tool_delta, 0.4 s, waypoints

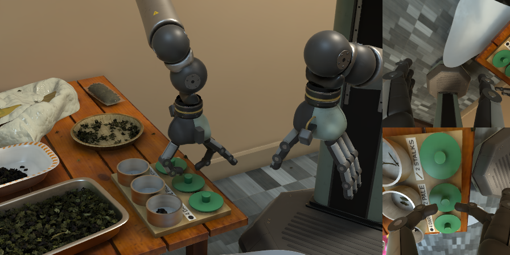R -5 676 1089, 0 100 1, 88 0 47, 29, tips 0 -24 129, 23 102 129, 0 23 131, -23 102 129. L 227 562 900, 0 100 0, -85 0 53, 126, tips 0 76 145, 23 -74 147, 0 -74 147, -23 -74 147. Base. Camera 724, 0 46 89, 100 0 0

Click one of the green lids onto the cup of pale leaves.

R499499518500500500485t500509500i500500500m500491500r500500500 L500500500 B500500500
